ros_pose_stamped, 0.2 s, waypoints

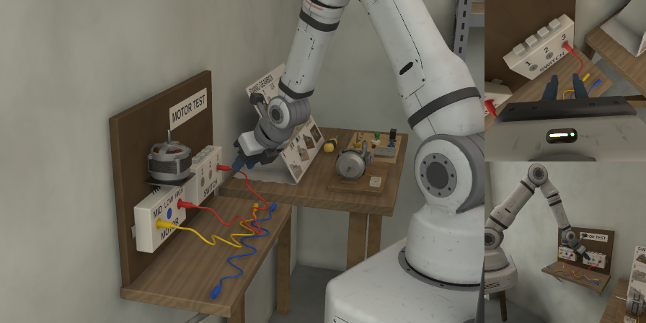R 635 -99 149, 69 -8 -72, -12 -99 -1, 29. Base. Camera -320 820 619, 68 -65 -33, -69 -72 -1
pose: {position: {x: 0.6347, y: -0.0990, z: 0.1488}, orientation: {x: 0.927, y: -0.059, z: 0.371, w: 0.017}}
gripper: {position: 0.0287}
base: {forward: 0.0000, left: 0.0000, turn_left: 0.000}

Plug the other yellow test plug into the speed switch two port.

pose: {position: {x: 0.6539, y: -0.1499, z: 0.1313}, orientation: {x: 0.922, y: -0.122, z: 0.366, w: 0.047}}
